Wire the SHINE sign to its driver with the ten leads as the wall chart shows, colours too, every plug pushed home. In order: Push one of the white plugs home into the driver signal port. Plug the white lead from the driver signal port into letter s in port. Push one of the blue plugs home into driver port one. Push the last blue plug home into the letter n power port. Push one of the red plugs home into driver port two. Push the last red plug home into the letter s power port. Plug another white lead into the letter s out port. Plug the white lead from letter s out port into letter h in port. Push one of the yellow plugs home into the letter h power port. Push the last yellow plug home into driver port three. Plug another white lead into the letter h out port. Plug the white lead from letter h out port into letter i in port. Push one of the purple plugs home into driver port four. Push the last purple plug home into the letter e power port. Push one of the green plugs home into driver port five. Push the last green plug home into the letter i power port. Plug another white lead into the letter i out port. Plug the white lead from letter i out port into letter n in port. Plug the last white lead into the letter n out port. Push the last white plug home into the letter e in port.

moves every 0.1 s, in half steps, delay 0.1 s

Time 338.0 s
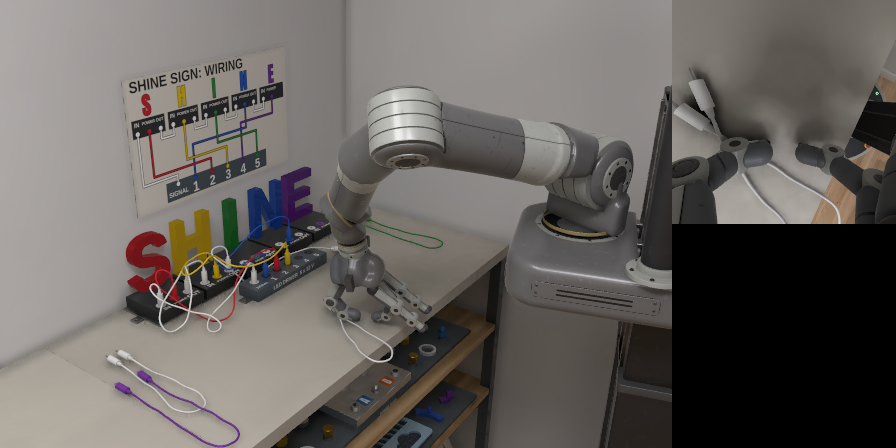C523 R515694585516598514595488471023t500476658i530623659m500522660r470625657e525567500

R488452514
R496426504
R499416501
R500444500
R501482501
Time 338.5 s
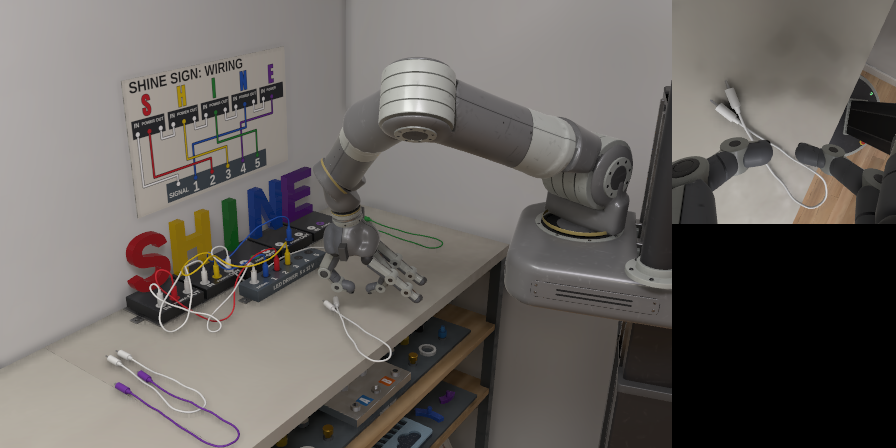C523 R514678587516598514595489471023t500476658i530623659m500522660r470625657e530556499

hold
hold
R500472508
R495444521500502500500
R486428548499512501500
